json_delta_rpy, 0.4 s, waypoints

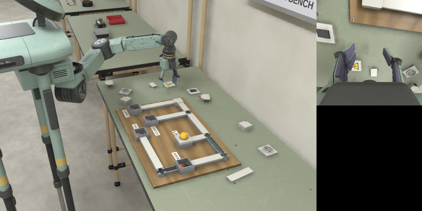R 753 26 78, -1 -1 -100, -100 5 1, 71. Base. Camera -81 -1289 876, 43 74 -52, 86 -50 0

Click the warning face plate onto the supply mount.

{"arm": {"position": {"x": 58.7, "y": 86.8, "z": -18.0}, "rotation": {"roll": 0.2, "pitch": -0.5, "yaw": -1.3}}, "base": {"forward": 0.2, "left": 0.1, "turn_left": 0.0}}
